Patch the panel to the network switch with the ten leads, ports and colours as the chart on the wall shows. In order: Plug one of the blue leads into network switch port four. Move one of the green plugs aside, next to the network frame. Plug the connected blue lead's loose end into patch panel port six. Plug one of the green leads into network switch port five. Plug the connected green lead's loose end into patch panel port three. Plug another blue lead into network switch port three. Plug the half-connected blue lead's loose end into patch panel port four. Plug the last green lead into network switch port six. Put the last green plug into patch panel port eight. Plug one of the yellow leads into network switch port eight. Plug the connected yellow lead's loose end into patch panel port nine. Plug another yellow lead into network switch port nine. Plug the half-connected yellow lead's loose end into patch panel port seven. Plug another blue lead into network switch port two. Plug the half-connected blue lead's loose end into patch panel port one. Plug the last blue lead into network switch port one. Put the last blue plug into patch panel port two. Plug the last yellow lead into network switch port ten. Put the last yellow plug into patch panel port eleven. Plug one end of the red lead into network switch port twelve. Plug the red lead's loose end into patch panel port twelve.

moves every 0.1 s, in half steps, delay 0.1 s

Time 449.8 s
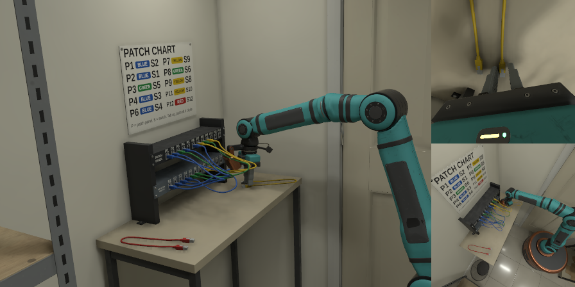C513 R527644679484599494537500407023

R506480500476520572500
R506480502478520573500
R506478502480520571500
R506480502483518568500
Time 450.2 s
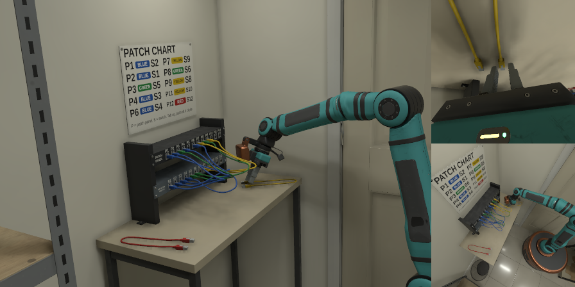C513 R527642679448584485527500404023

R506482502486516558500
R506486501490514547500
R503490503495510532500
hold
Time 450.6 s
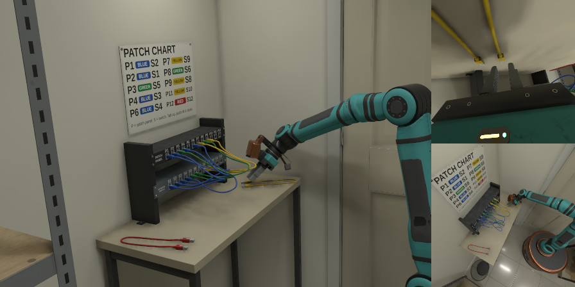C513 R528640680426565485519500402023

R502496500
hold
hold
hold
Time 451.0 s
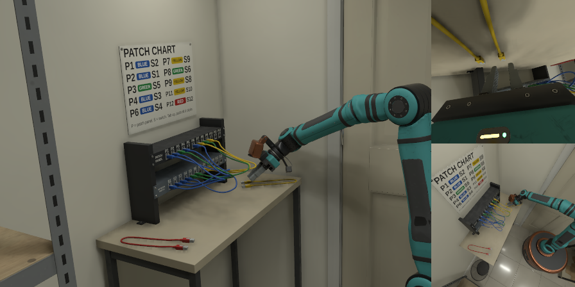C513 R528639680423563486518500402023

R495512495
R487526494498500502500
R483538493
R485536493
R491524494
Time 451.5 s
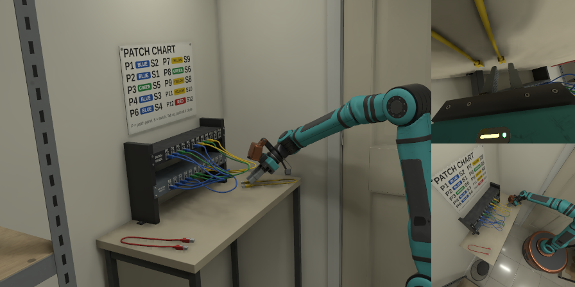C513 R526644679423562485518499402023

hold
hold
R500500498
R500498498500500500477
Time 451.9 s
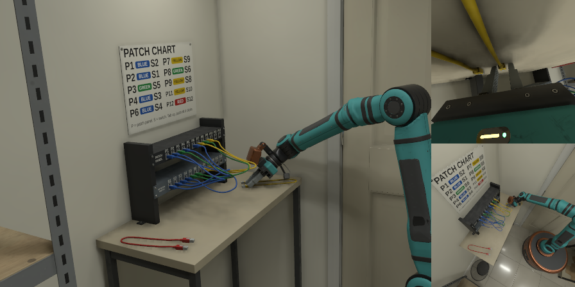C513 R526646679423562485518499402023

hold
hold
hold
hold
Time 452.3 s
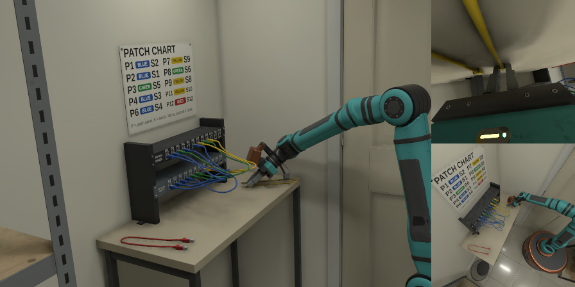C513 R526646679423562485518499402013

hold
R500472498502500500500
R500442500
R500404500502504500500
R498376502500508500500
R494350501500516500500
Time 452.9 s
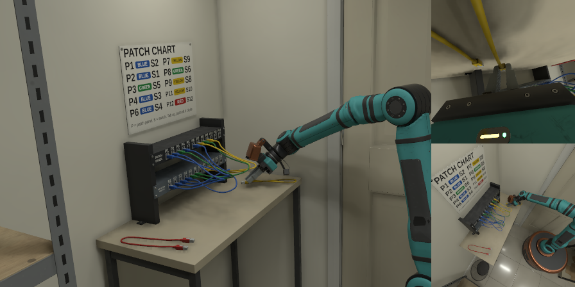C513 R525637679423562487517500401013

R489332504500522500500
R487318506502528500500
R487314509502532500500
R485310511502534500500
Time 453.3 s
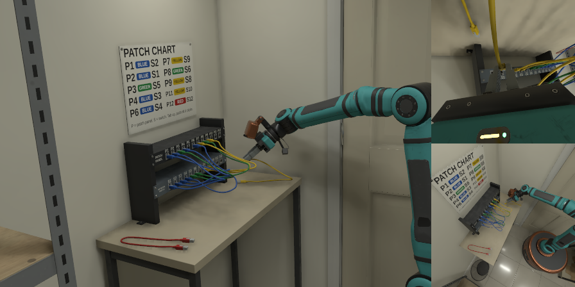C513 R524612680422563496506500400013

R486310514500536500500
R482310516500538502500
R483310519500540502500
R482310522502542502500
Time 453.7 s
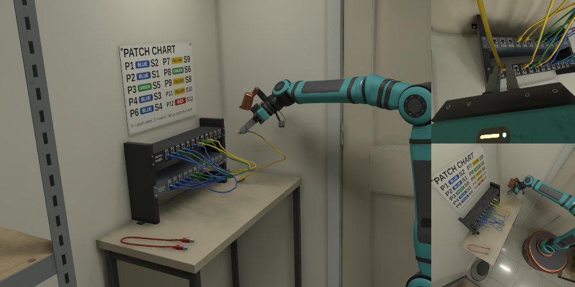C513 R521583683423563511486500401013

R482316525502542502500
R489338552502544502500
R497368576501546502500
R505412587500540500500
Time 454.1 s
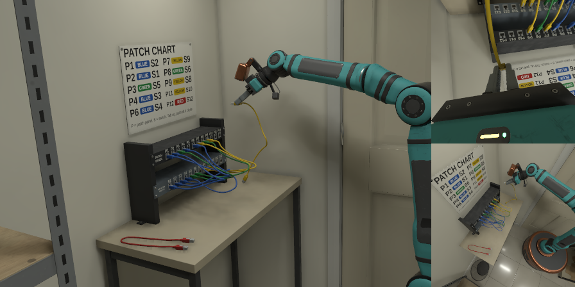C513 R519555689427563528464500407013

R509448583500532500500
R508474556
R506488531503512501500
R503494510
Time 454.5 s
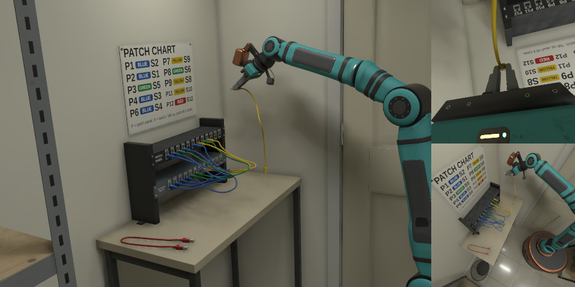C513 R519547701433563539449499414013

hold
R501498497500500500500
hold
hold
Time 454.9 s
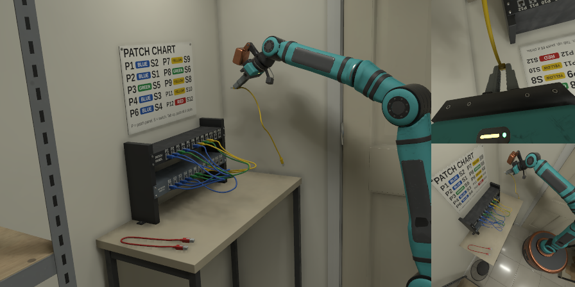C513 R520547702434563541448500415013

hold
hold
hold
hold
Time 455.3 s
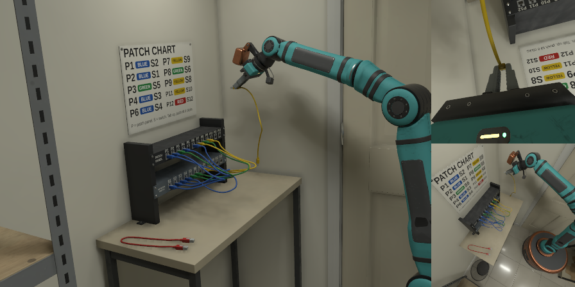C513 R520547702433563541448500415013

hold
hold
hold
hold
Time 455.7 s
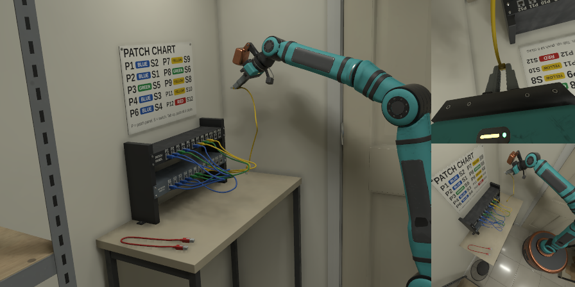C513 R520547702433563540448500415013

hold
hold
hold
hold
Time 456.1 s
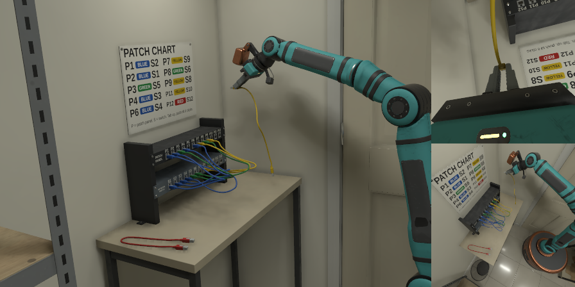C513 R520547702433563540448500415013

hold
hold
hold
hold
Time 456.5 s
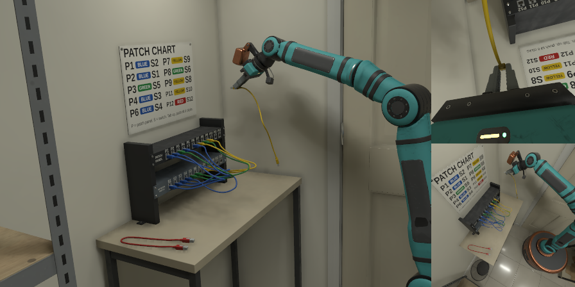C513 R520547702433563540448500415013

hold
hold
hold
E497500
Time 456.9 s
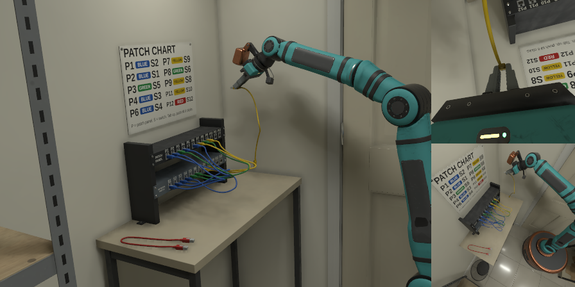C513 R520547702433563540448500415013

E482500
E462500
E450500
E457500
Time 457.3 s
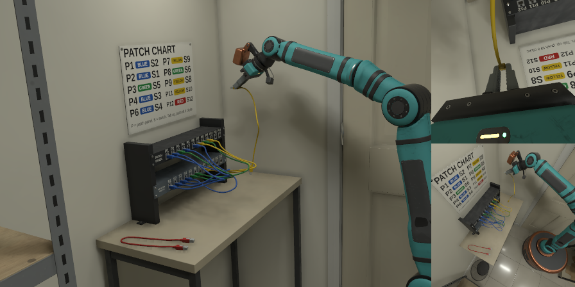C513 R520547702433563540448500415013

hold
hold
hold
hold
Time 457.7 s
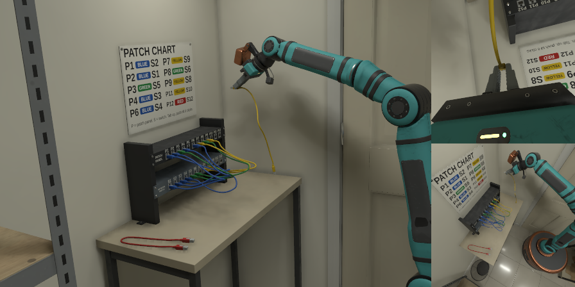C513 R520547702433563540448500415013

hold
hold
hold
R502522499
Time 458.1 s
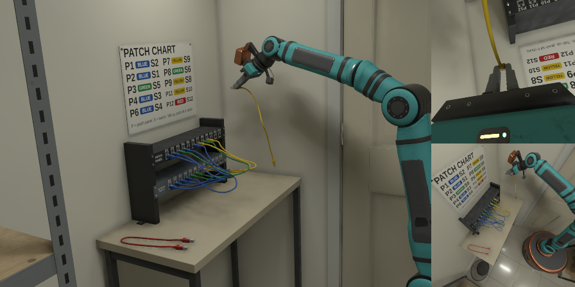C513 R520547702433563540448500415013

R500550497
R501580492500500503500
R497600481
R493610458
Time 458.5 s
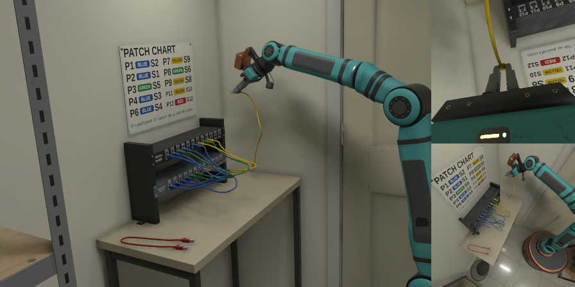C513 R519555701433562540448499415013

R489614438501500502500
R484618427
R483620425
R481630435
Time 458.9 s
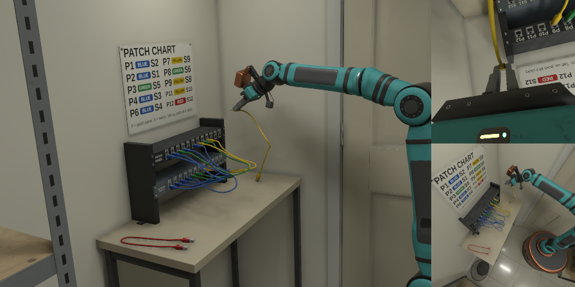C513 R517573693432561541448500415013

R481638448
R481646463
R482650473
R479648476
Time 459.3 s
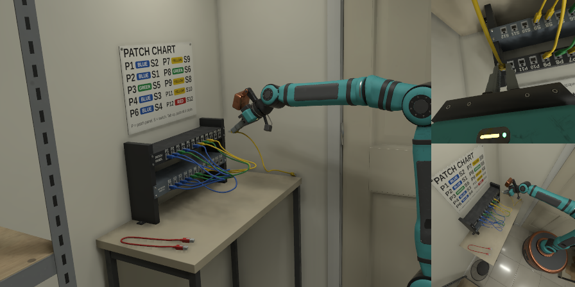C513 R514595685432561541448500415013

R474642470
R460612450
R445578431
R437540430
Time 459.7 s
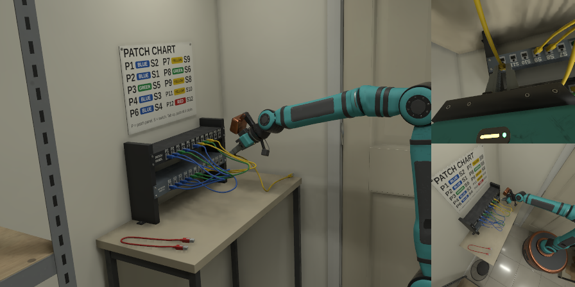C513 R509616680432561541448500415013

R439518445
R456504467
R476500484
hold
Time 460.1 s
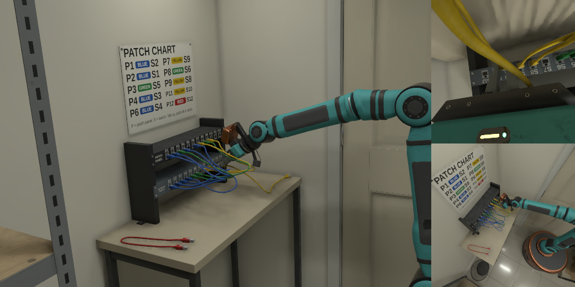C513 R500620672433562541448500415013

hold
hold
hold
hold
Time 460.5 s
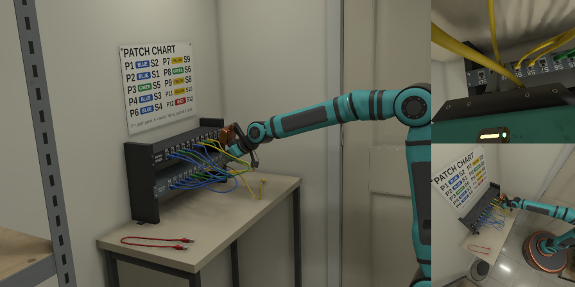C513 R499620671432561541448499415013

hold
R503498500
hold
hold
R503496500
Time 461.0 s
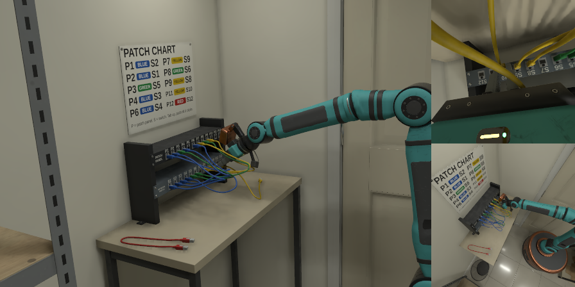C513 R499620672432561541448499415013

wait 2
R498498501
R495498504
R491498505502500499500
R490498506
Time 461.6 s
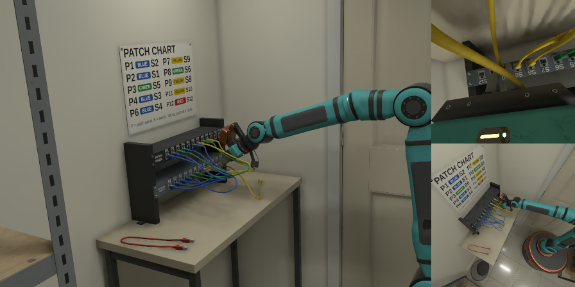C513 R499620672432561541448500415013

R490496506
R488496508
R488496508
R488496508
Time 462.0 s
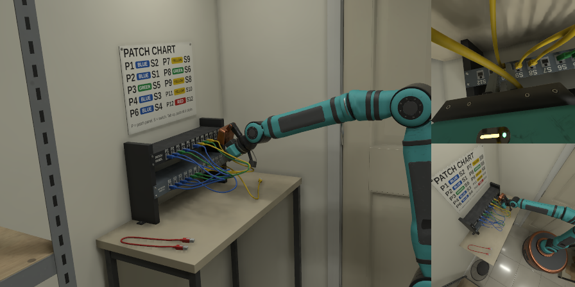C513 R497620673433562541448500415013

R490498506
R493498504500500500500
hold
hold
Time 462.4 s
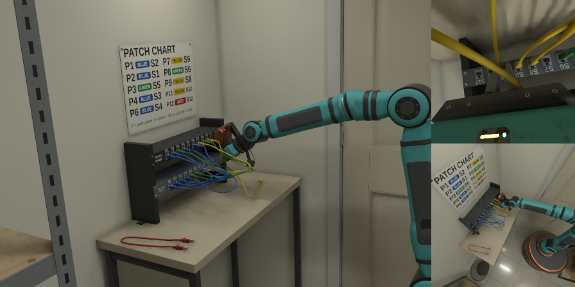C513 R495620674433562541448500415013

hold
R494498505
R488498508
R485498510
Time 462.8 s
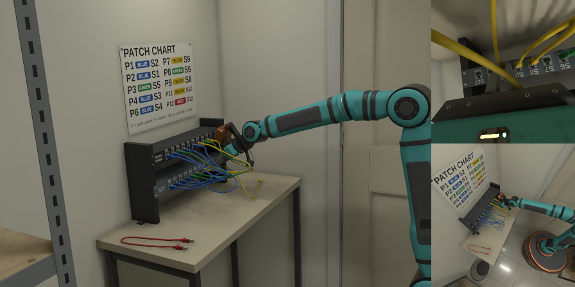C513 R495620674433562541448500414013

R485498510
R485498510
hold
R497498503
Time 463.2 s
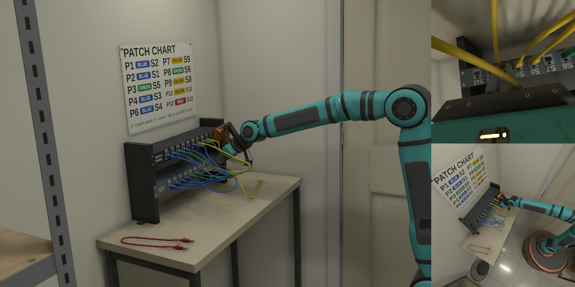C513 R494620675433563540448500414013

R502498499
R504498499
R507498496
hold
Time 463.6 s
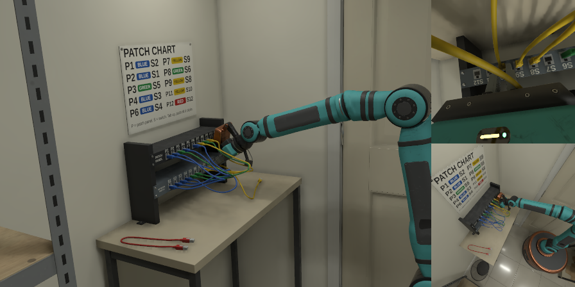C513 R494620675433562541448500414013

hold
hold
R502496499500500500500
hold
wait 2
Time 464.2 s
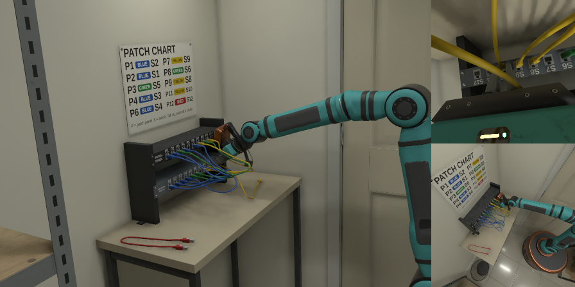C513 R494620675433562541448500414013

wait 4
R504498499500500500510
R507494496498500501500
R515476493
R523458493
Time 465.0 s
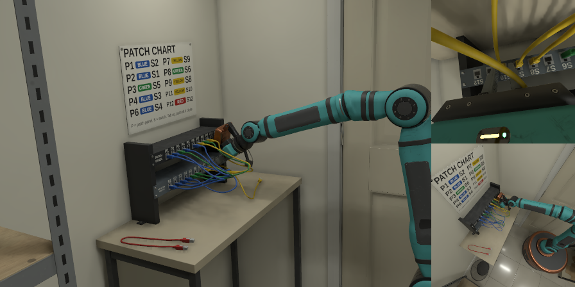C513 R494620675432562541448500414023

R545452519
R569456549500502500500
R592468576499510498500
R603478585497522497500
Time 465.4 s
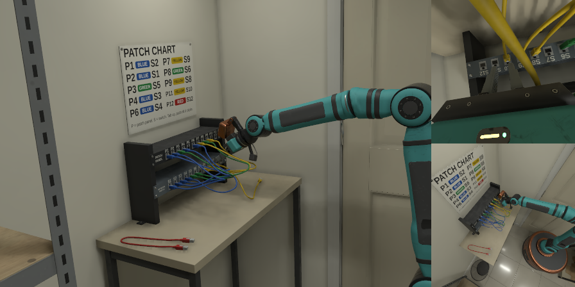C513 R502614678433562541448499415023

R595490568495536494500
R579498544493546490500
R567502523491554489500
R563502513491564489500
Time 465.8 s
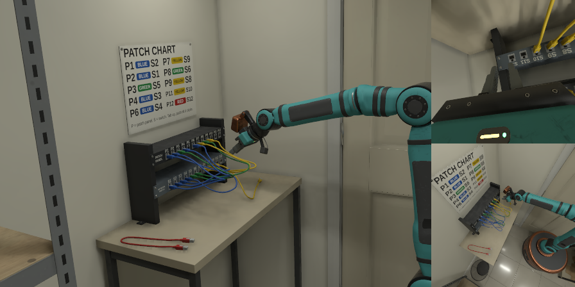C513 R516613689443565550433498425023

R565504507488572489500
R572504506488582490500
R579506504485588490500
R582506504482594491500
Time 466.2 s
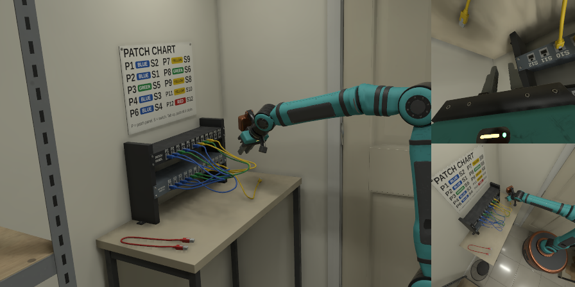C513 R526614690468572561410498456023

R584506503481598493500
R585506501478598495500
R582508501478596498500
R574506499480586500500
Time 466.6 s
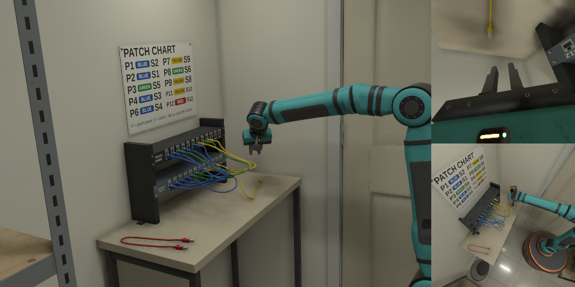C513 R539615691502580560400499505023

R560504500484572502500
R542504499490550502500
R526500499496530500500
R512500498
